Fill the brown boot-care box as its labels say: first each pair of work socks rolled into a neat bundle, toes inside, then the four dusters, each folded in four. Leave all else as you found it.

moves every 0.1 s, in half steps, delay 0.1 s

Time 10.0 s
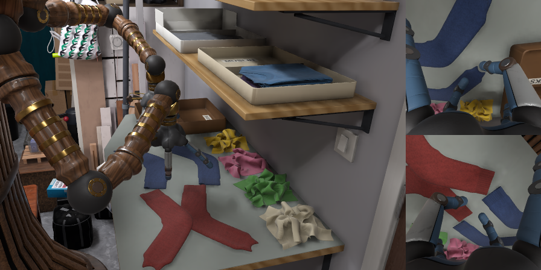C524 R475661539500600500491500600045t500468679i646500658m500532678r354500658e432628452 L456661629500600500418500557044t500533679i646500657m500469679r354500658e397553706

R511510510500502500500e524484500 L506506499
R525520520e543468498 L512512502
R531524523500502500500e546462501 L516514504
R533522525e548460501 L518514505
R534520527502502500500e556452504 L516516504
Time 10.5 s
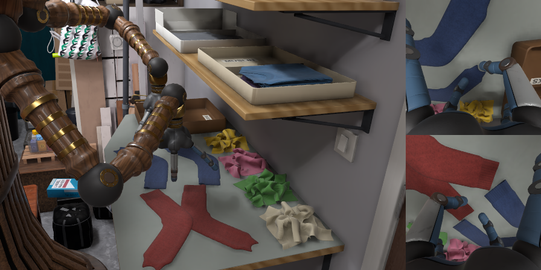C524 R481666544500600499493501600045t500468679i646500658m500532678r354500658e439622451 L459664629500600500418500557044t500533679i646500657m500469679r354500658e398554705

R538518530502504498500e562442507 L518518505
R544514533502504498500e558444517 L520518503
R547508535e544464533 L519518505
R551504538502502500500e534478545 L519520505
R555504541502504498500e531482549 L521520505
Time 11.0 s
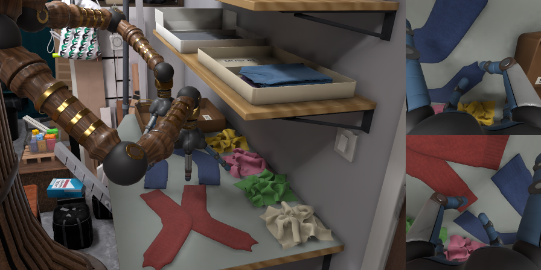C524 R493670553499600499495501600045t500468679i646500658m500532678r354500658e454609456 L465669631500600500418500557044t500533679i646500657m500469679r354500658e401558703

R555502539 L525518506
R551502536500502498500 L525518506
R546504531500502498500 L522518503
R539508526502502498500 L516518502
R531520521 L508518501
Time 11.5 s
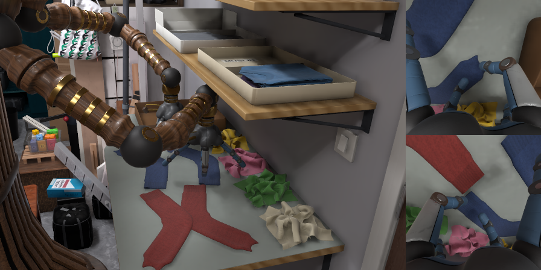C524 R508671564499600499498501600045t500468679i646500658m500532678r354500658e462604469 L472675633500600499418500557044t500533679i646500657m500469679r354500658e404562701

R524532514 L500518500
R511540506500500498500 L496520497
R502538500 L498520498
R498522498 L500510498
hold
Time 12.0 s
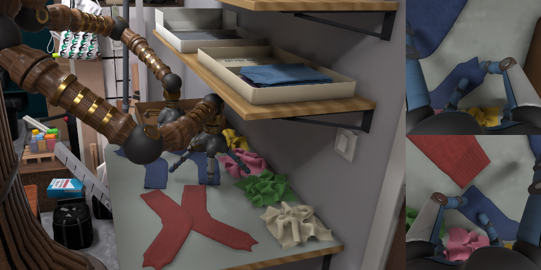C524 R512681567499600500498500600045t500468679i646500658m500532678r354500658e462605475 L472681633500600500418500557044t500533679i646500657m500469679r354500658e404566699

hold
L498498498
R498500498 L498500498
R498504500 L499504496
R498508500 L501506494
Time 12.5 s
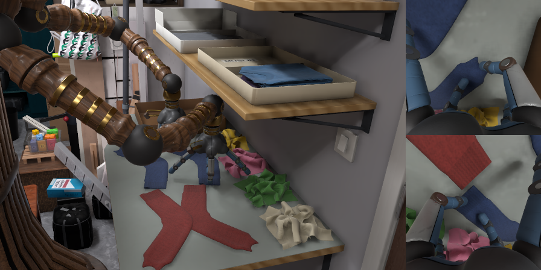C524 R512681567500600500498500600045t500468678i646500658m500532678r354500658e462606475 L472681633500600500418500557044t500533679i646500657m500469679r354500658e404566699

Lm500498501
hold
Rt500500501m500501501
Lm501496502
hold
Rt500503500m500497500 Lt500496500m501500501
Rt500505500m500496500 Lm501502501
Rt500501500 Lt500495500m501503501
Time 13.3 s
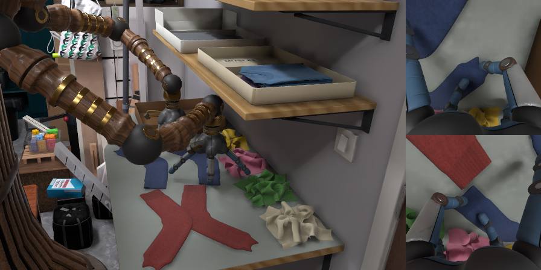C524 R512681567500600499498501600044t500468679i646500658m500532679r354500658e462606476 L473682633500600500418500557042t500532679i646500657m499470678r354500658e405567699

Rt500499500m500496500 Lt500495500m501503501
R498506498m500496500 Lt500495500m501503501
Rm500496500 Lt500495500m501504501
Rm500496500 Lt500495500m501499500
Rm500496500 Lt500495500
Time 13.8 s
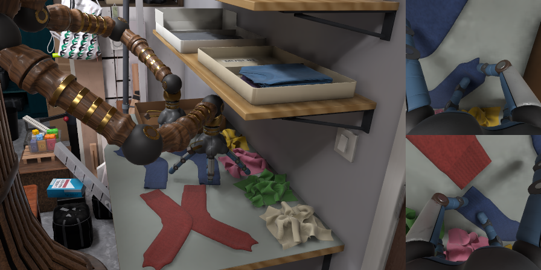C524 R512681567500600500498500600037t500470678i646500658m500527678r354500658e462606476 L473681633501600499418501557031t500524679i646500657m499474679r354500658e405567699

Rm500496500 Lt500495500
Rm500496500 Lt500495500
Rm500496500 Lt500495500
Rm500496500 Lt500495500m500499501
Rm500496500 Lt500495500
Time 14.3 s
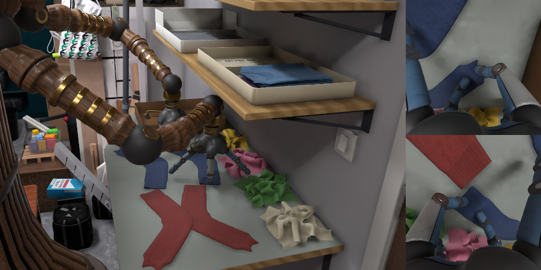C524 R512681567500600500498500600033t500470678i646500658m500522679r354500658e462606476 L473682633501600500418501557025t500517679i646500657m500472678r354500658e405567699

Rm500496500 Lt500495500
Rm500496500 Lt500494500
Rm500495500 Lt500494500
Lt500494499
Rm500495500 Lt500493500
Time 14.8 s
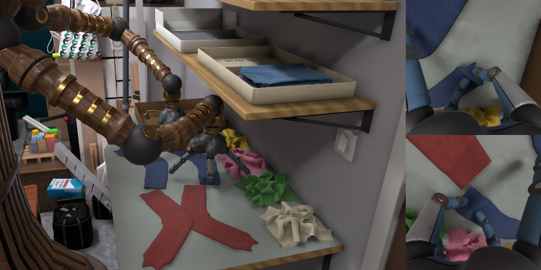C524 R512681567500600500498500600028t500470678i646500658m500517679r354500658e462606476 L473681633500600500418501557018t500510680i646500657m499472679r354500658e405567699

Rm500495500 Lt500494500
Rt500501500m500498499 Lt500492496i498500502m501511496r502500501
Rt500513495i496500503m500483490r504500503 Lt500482487i494500505m501527486r507500506
Rt500523488i493500506m500470478r507500506 Lt500475479i493500506m501539475r508500506
Rt500527484i492500506m500465471r508500506 Li492500506m500534476r508500506
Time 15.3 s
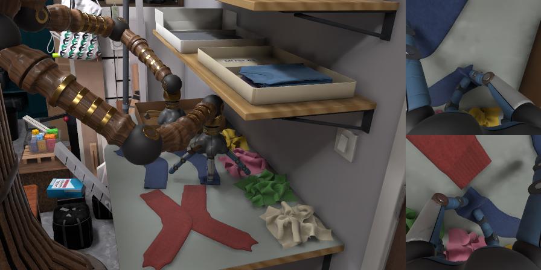C524 R512681567500600500498500600019t500472678i645500658m500511677r355500658e462606476 L473682633500600500418500557000t500498676i645500659m500479676r357500659e405567699

Rt500517489i492500506m500476480r508500506 Li492500506m500534477r508500506
Ri492500506r508500506 Lt500478483i492500506r508500505
Ri492500505m500477481r508500505 Li492500505r508500505
Ri492500505r508500505 Li492500505r508500505
R498494498t500517490i492500505r508500505 L498496498i492500505r508500505e509494495
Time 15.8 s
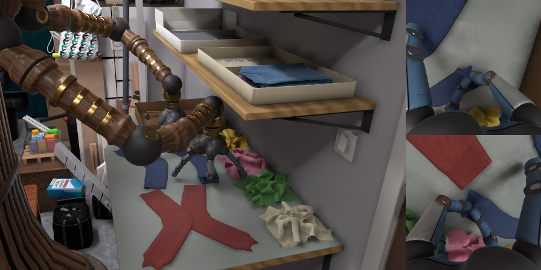C524 R512682567500600500498500600000t500481673i633500667m500500671r367500667e462606475 L473682633500600500418500557000t500498675i633500668m500479676r369500668e405567699

R496482497i492500505r508500505 L494482497i492500505r507500504
R492470497i492500504m500477480r508500504 L490470497i491500505r508500504
R488466496t500517489i492500504m500476480r508500504e509488495 L488464496i492500504r507500504
R484466496i493500504r507500504e509488493 L486464496r506500503
R481468495r505500503e505492493 L479468493i495500502r504500502
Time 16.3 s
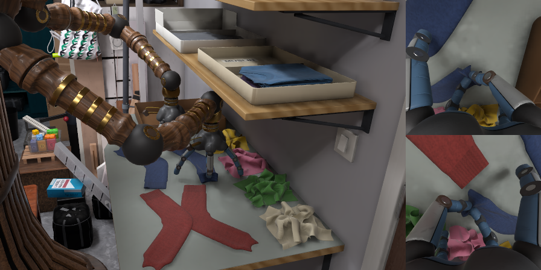C524 R511677567500600500498500600000t500482674i621500674m500500671r379500674e462605474 L471677632500600500418500557000t500499675i620500675m500480676r380500675e404563700

R477468494t500518489i496500502r504500502 L471468494
R469468493 L465468493
R461468490 L459470492
R457472491m500475479 L455472491e486480510
R459476492 L457474491
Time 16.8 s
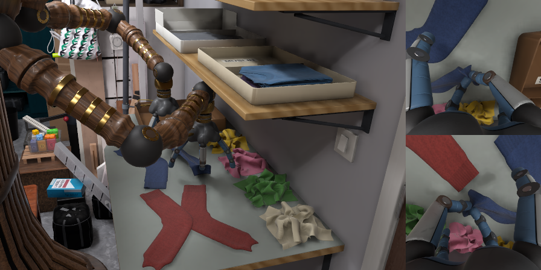C524 R504668565500600500498500600000t500482674i615500677m500500671r385500677e462604469 L463668631500600500418501557000t500499675i616500677m500480676r384500676e399558704

R461480492 L459476490
R463484490 L461480492
R463486492 L463484492
R465490493 L463486490
R467492493e500498490 L465488491
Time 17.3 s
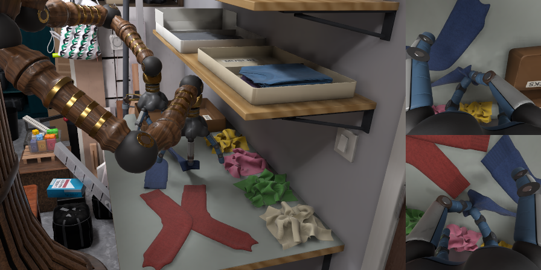C524 R493663564500600500498500600000t500482674i615500677m500500672r385500677e459607466 L452662629501600500418501557000t500499675i616500677m500480676r384500676e394554707

R471494492e508486489 L471490492
R484496496e509486495
L494498497
hold
R498498498
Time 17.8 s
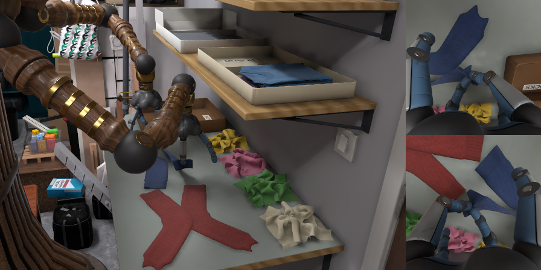C524 R487662563500600500498500600000t500482674i615500677m500500672r385500677e460605463 L446660628500600500418500557000t500499675i616500677m500480676r384500676e391553709

hold
hold
hold
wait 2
R488498496 L488498496
R476498496 L475498492
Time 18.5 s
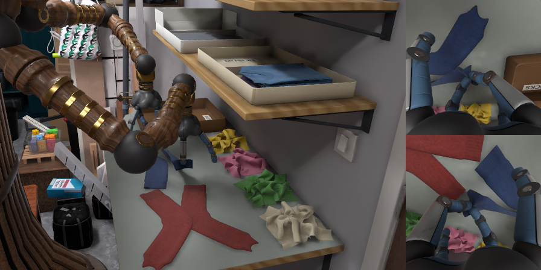C524 R487662563500600500498500600000t500482674i615500677m500500672r385500677e460605463 L446660628500600500418500557000t500499675i616500677m500480676r384500676e391553709

R472498496e499500494 L469500491e496498501
R471498494e505488491 L469500491
R471500494e512480490 L471500492
R470502496e507488493 L469504491
R468506495 L469508491
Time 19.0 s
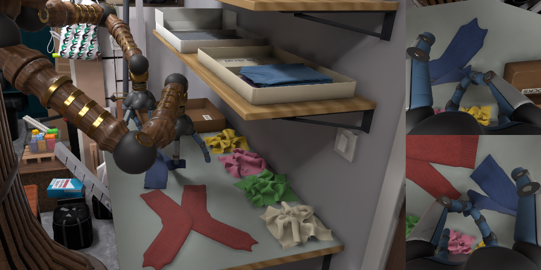C524 R480661562500600500498500600000t500482674i615500677m500500672r385500677e460604460 L439661626500600500418500557000t500499675i616500677m500480676r384500676e389553710

R468510495 L467512491
R468518495 L467518493
R468524495 L467524493
R470526498 L469524491
R472526498 L471526492
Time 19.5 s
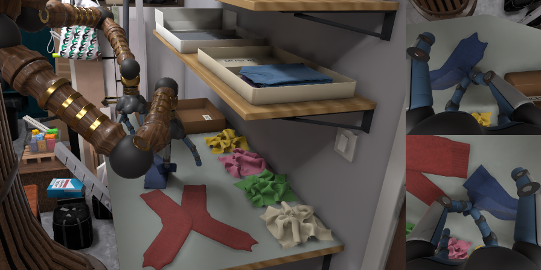C524 R472666561500600500498500600000t500482674i615500677m500500672r385500677e457607459 L430665625500600500418500557000t500499675i616500677m500480676r384500676e385557711

R474526496 L473526492
R476526496 L475526494
R478526497 L477526494
R480524499 L479526493
R484522498 L483524493
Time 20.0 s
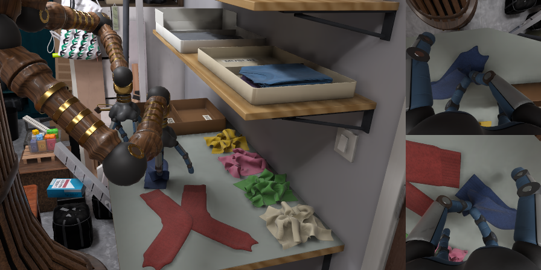C524 R465673561500600500498500600000t500482674i615500677m500500672r385500677e453612458 L423673623500600500418500557000t500499675i616500677m500480676r384500676e382564711

R486522498 L486522496
R488522498 L488524496
R490520499 L490522497
R494512499 L492512497
hold
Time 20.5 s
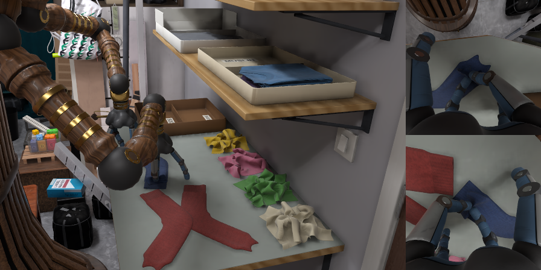C524 R462680561500600500498500600000t500482674i615500677m500500672r385500677e451614458 L419680622500600500418500557000t500499675i616500677m500480676r384500676e380569710

hold
hold
Rt500515491i503500499m500480483r497500499 Lt500483486i503500499m500530480r498500499
Rt500503497i514500493m500500496r486500493 Lt500504497i514500493m500513492r487500493
Rt500489503i520500489m500525505r480500489 Lt500527503i517500491m500493501r481500490
Rt500484505i522500487m500534508r478500487 Lt500536506i521500487m500484504r477500486
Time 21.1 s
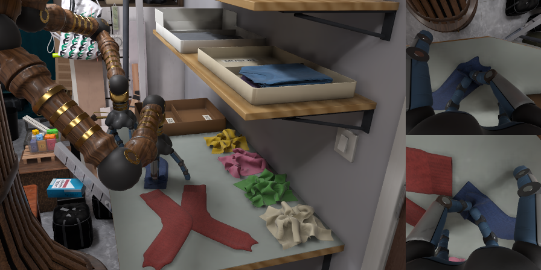C524 R462680561500600500498500600000t500482674i622500674m500501671r377500674e450615458 L419681622500600500418500557000t500502675i623500674m500482674r377500673e380570710

Rt500482506i518500487m500535509r482500487 Lt500531504i516500489m500479506r481500487
Rt500491502i513500490m500519504r487500490 Lt500515501i513500489m500488504r488500490
Rt500498500m500507501 Li508500493m500496501
Lr497500497
Lt500499500i503500497r495500496
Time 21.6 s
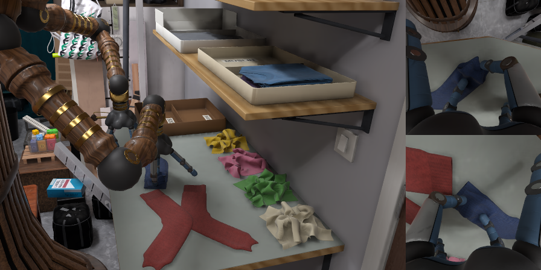C524 R462680561500600500498500600050t500465679i646500658m500535679r354500658e450615458 L419681622500600500418500557051t500535679i642500661m500465679r358500661e380570710

Li505500496
Lr497500497
hold
hold
R499480496m499501501e510488500 L498494498
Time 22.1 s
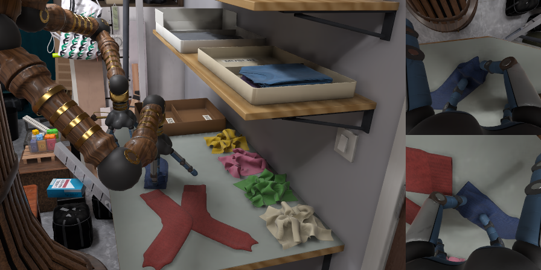C524 R462680561500600500498500600050t500465678i646500657m500535679r354500657e450615458 L419681622500600500418500557049t500534679i645500659m500465679r354500657e380570710

R499462494 L498490498i502500498
R502458488 L498488500
R503462482m500499499 L496488499e508484501
R506466471 L496486499e508486499
R510468461 L496484499
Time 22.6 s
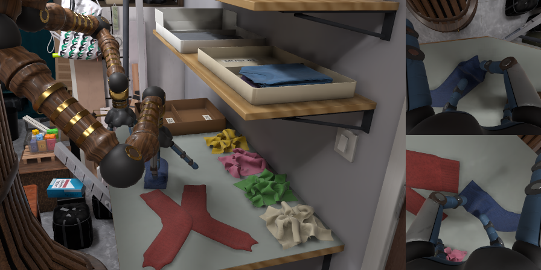C524 R462671558500600500498500600050t500465679i646500657m499535679r354500657e453611456 L419678623500600500418500557049t500534679i644500659m500465679r354500657e380567710

R511472453 L498484498
R514478446 L498486498
R515486444 L498488500
R512492449 L498490500
R507496469
